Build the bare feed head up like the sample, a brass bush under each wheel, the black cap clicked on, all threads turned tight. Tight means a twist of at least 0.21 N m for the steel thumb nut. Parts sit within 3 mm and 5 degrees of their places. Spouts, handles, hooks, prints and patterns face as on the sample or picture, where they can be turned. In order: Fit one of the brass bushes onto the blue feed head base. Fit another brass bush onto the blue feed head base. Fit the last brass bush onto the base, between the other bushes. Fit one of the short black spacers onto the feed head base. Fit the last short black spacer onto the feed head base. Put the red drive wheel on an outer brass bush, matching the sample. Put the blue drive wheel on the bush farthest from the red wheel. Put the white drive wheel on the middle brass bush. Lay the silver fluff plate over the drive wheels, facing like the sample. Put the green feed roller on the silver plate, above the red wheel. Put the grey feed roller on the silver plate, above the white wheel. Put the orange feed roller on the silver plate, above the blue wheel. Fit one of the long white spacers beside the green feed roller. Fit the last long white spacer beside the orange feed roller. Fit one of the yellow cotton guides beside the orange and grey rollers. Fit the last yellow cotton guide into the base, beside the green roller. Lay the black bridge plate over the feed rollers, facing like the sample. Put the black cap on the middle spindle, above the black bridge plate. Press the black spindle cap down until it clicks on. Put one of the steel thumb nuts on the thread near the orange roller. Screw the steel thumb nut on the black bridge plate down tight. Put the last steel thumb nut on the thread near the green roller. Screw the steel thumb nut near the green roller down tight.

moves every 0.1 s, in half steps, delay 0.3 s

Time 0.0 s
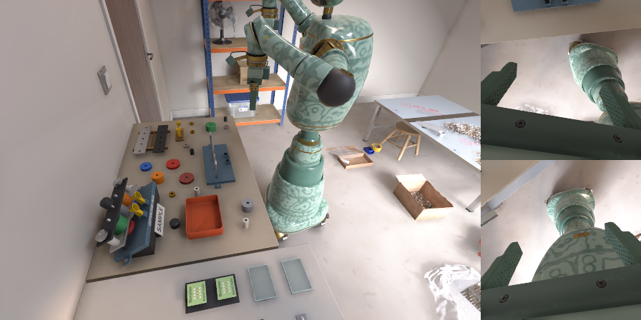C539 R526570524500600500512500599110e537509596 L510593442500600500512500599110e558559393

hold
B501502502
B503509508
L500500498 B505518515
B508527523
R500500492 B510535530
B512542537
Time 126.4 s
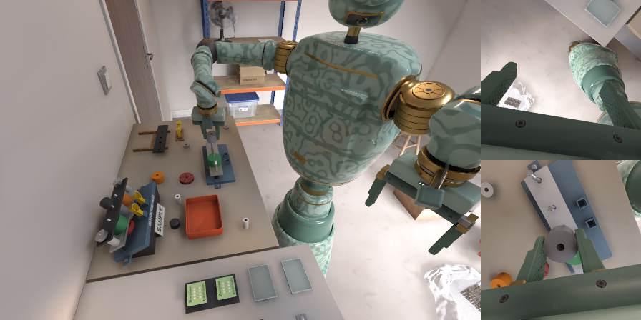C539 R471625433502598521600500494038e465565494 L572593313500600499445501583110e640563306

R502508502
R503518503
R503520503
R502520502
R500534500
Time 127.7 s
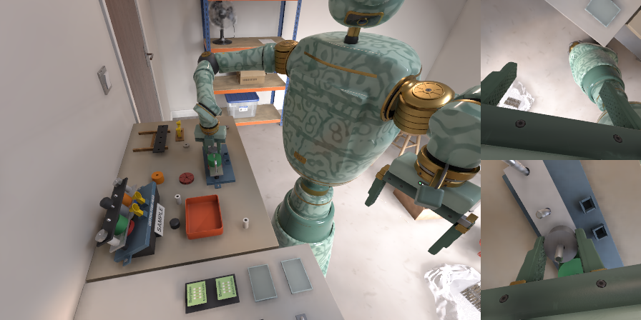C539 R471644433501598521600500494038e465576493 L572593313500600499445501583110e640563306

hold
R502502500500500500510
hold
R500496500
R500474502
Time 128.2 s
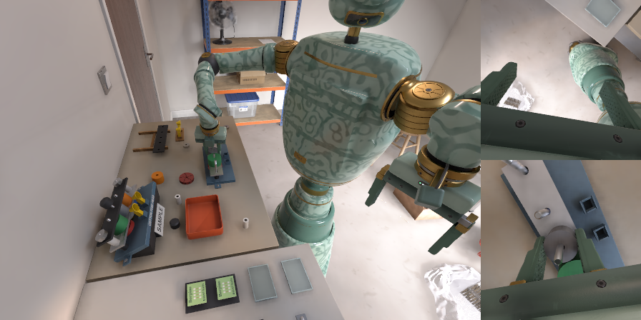C539 R471645433501598521600500494048e465577493 L572593313500600499445501583110e640563306

R500452500
R500432500498504500500
R495426497498508500503
R480446488494520501500
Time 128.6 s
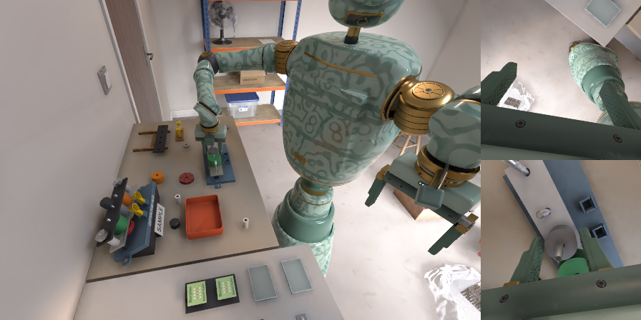C539 R471640433501598520600500494048e465574494 L572593313500600499445501583110e640563306

R463472480492530500503
R452496475489536502500
R449508473489536504500
R449516471489536506500
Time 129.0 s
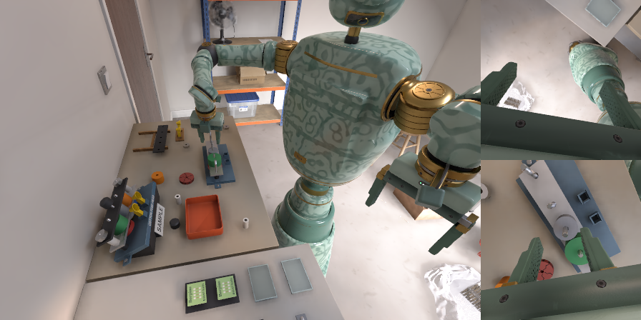C539 R467628431503599516598500480054e465567495 L572593313500600499445501583110e640563306

R449518471489536506505
R449520473491536506500
R449522473490536508500
R450522475490536508500e499508485
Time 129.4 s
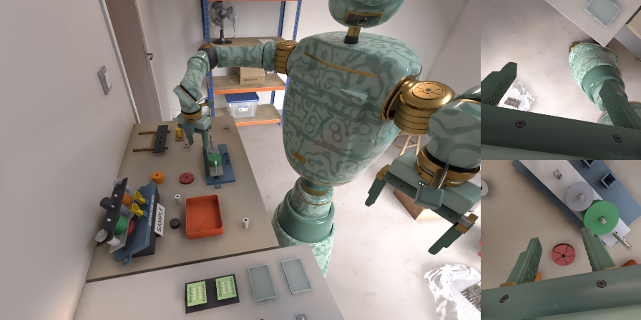C539 R456631425504600507589500455059e464570493 L572593313500600499445501583110e640563306

R449520473490536510505
R449520473492536510500
R448522475492536510500
R448522475492536510500
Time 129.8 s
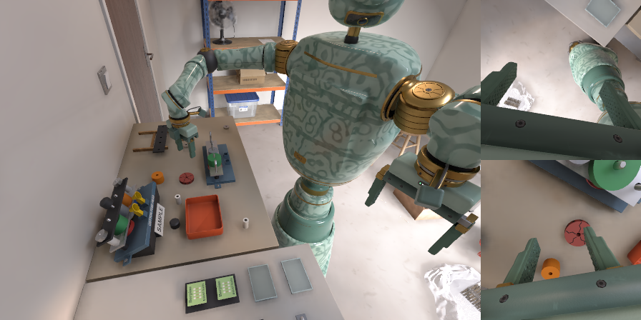C539 R445635419500600499574500432064e464572489 L572593313500600499445501584110e640563306

R446520474493536513500
R446520474493536513500
R448520475493536513500
R448520475495536513500
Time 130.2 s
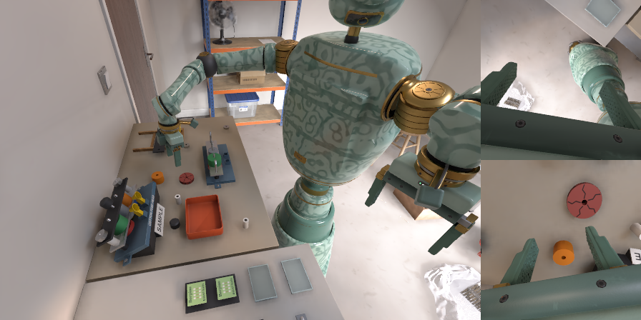C539 R433640413492600495553500415064e464575483 L572593313501600499445501583110e640563306

R450518477497534512500
R461514483498528510500
R472510488498518508500
R487506495499510506500
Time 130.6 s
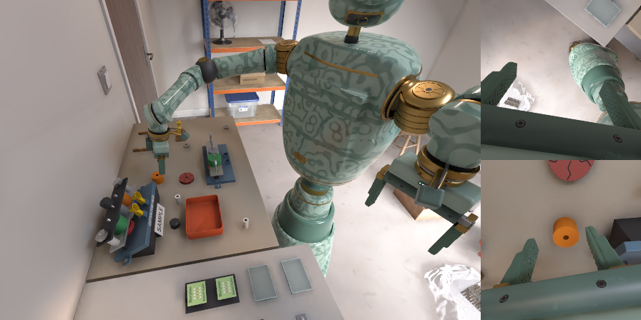C539 R422644408484599495529500404064e464577474 L572593313500600499445501583110e640563306

hold
hold
R500498500
R500502498500498500492
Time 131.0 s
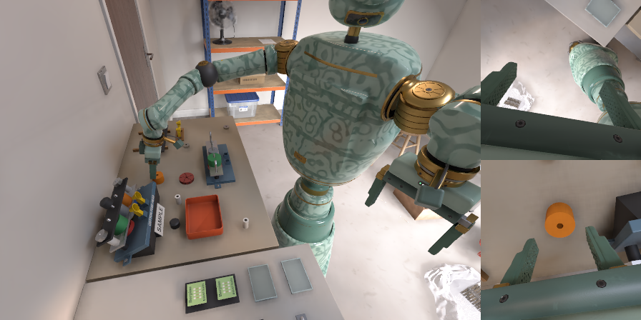C539 R419645406480598496520500402064e465578471 L572593313500600499445501583110e640563306

R505514497
R511528498498500500496
R508534500
R503534503
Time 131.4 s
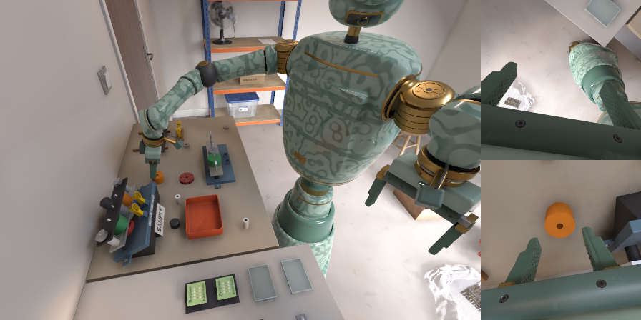C539 R419647406480598496520500402056e465579471 L572593313500600499445501583110e640563306

R500526500e502506492
R500518500
hold
hold
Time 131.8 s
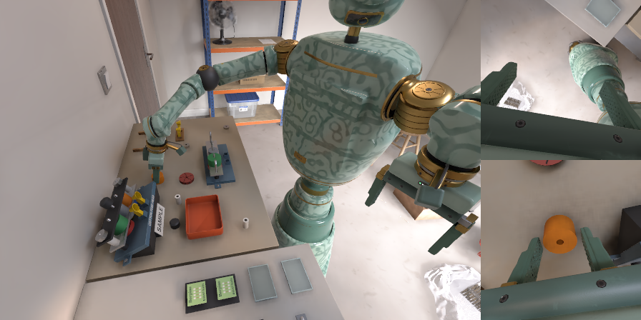C539 R420654406480598495520499402052e466582470 L572593313500600499445501583110e640563306

hold
R500500500500500500483
hold
R502500500
hold
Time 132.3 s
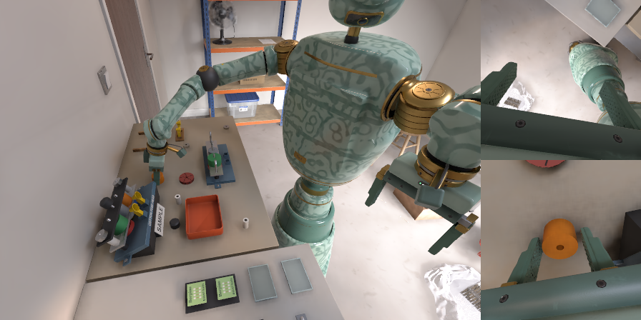C539 R420655406480598495520499402052e466582469 L572593313500600499445501583110e640563306

R503490505500504500492
R510476508502510500500
R523462517500518502500
R540458531500528500500
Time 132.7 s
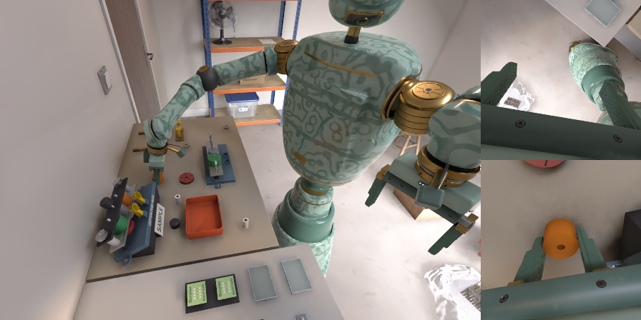C539 R420654406480598495519499402041e466582470 L572593313500600500445501583110e640563306

R552460542500536500500
R556460545500540498500
R559464547500540498500
R560466546500538498500
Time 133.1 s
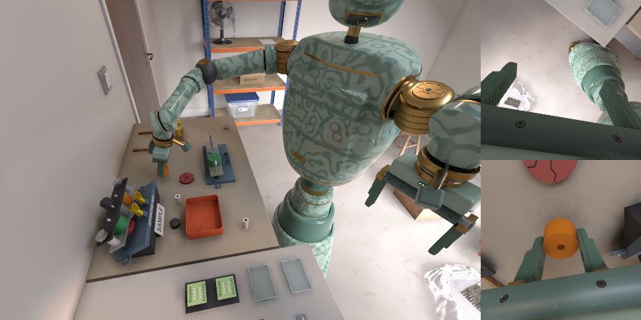C539 R428646412478598499500499400041e464576479 L572593313500600500445501583110e640563306

R560466546500538498500
R560466546502540498500
R562466546502540498500
R562466546500538498500e505462534
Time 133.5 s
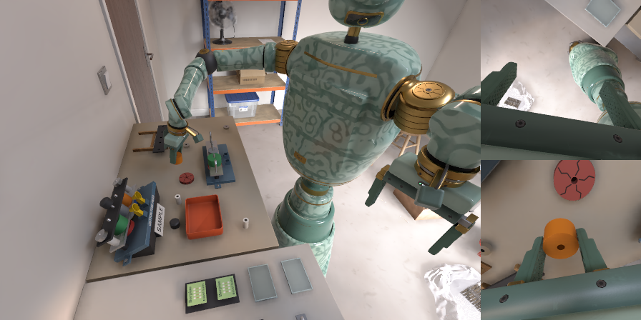C539 R440639422479598505472499404041e464570489 L572593313500600500445501583110e640563306

R561466548500538498500
R561466548500540498500
R562468546502540498500
R562474546502538498500
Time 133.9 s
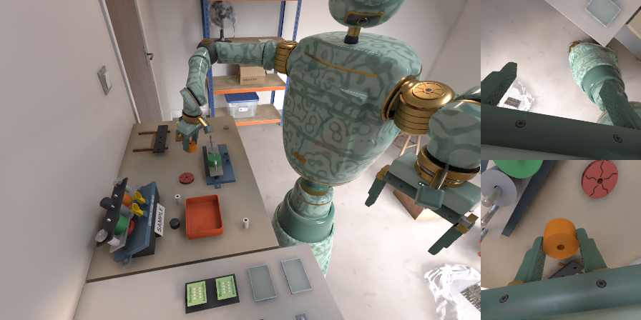C539 R453632431482598510446499416041e465563497 L572593313500600500445501583110e640563306

R555488540500528500500
R542508532500514500500
R525518518
R511514506
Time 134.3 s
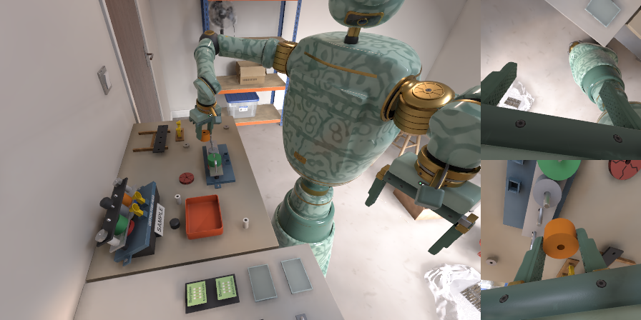C539 R465627441485598514426499432041e467558504 L572593313500600500445501583110e640563306

R504508501500500498500
R502504500
hold
hold
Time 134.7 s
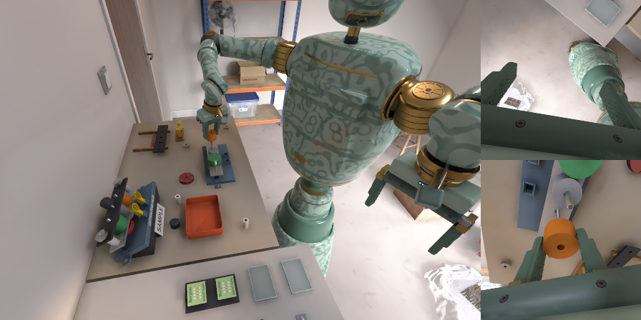C539 R468630443486598515425499434041e468560505 L572593313500600500445501583110e640563306

R500508502
R499514504
R499516504
R500516502
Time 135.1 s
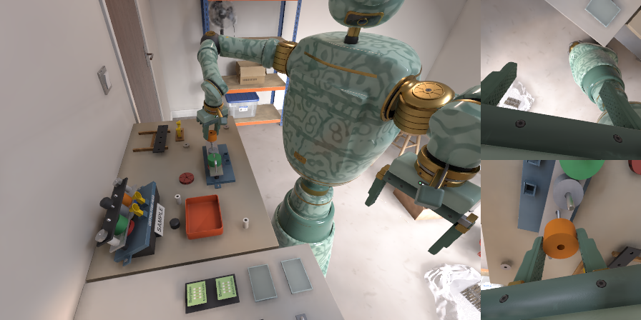C539 R468631443486598515425500434041e468560505 L572593313500600499445501583110e640563306

R500524500
R500534500
R500540500
R502542500
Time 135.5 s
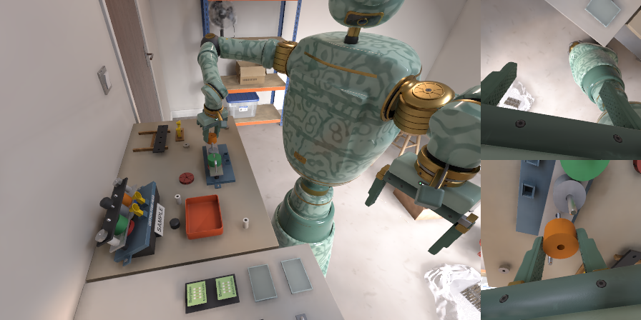C539 R468635444486598515425500434041e468563505 L572593313500600499445501583110e640563306

R502532502
R500520500
R500508500
hold
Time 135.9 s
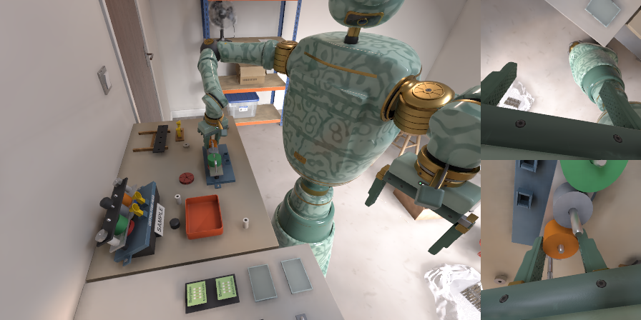C539 R468644444486598515425500434041e467567504 L572593313500600499445501583110e640563306

hold
R500504500500500500510
R502504500500500500509
hold
hold
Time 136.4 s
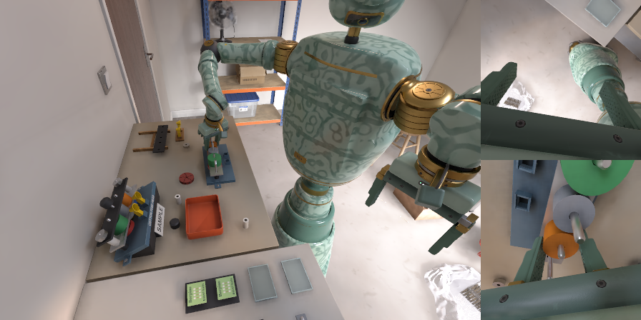C539 R468644444486598515425500434041e467568504 L572593313500600499445501583110e640563306

R500494502
R500476502
R498452500
R497428495503494503500
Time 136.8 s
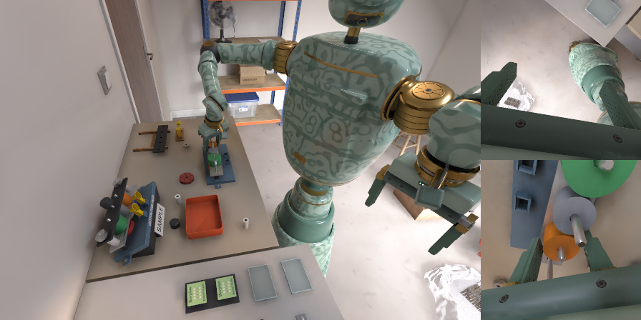C539 R468645444486598515425500434050e467568504 L572593313500600499445501583110e640563306

R495414487507488506496
R486424462510484508500
R473446435510482510500
R467482415512480513500
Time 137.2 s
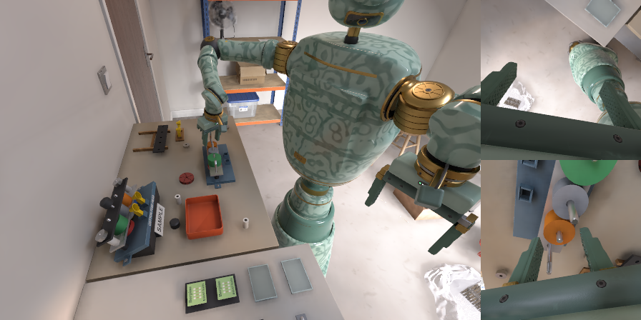C539 R468633443484597516427499431050e467560504 L572593313500600499445501583110e640563306

R464514409510480512496
R465532407510480512500
R465536407507480514500
R465538407507480514500
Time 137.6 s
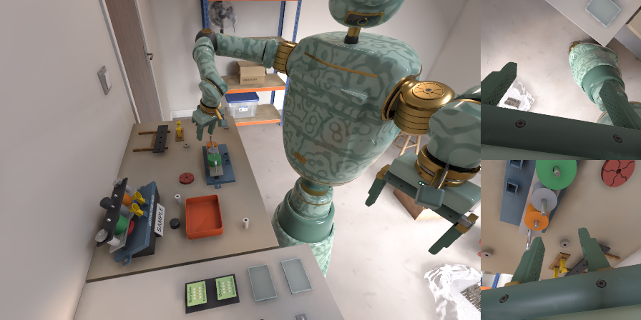C539 R462625429474594521437500422042e464556484 L572593313501600499445501583110e640563306

R465538407507480514500
R465538407507478514500
R465538407505478515500
R467538407503480515500
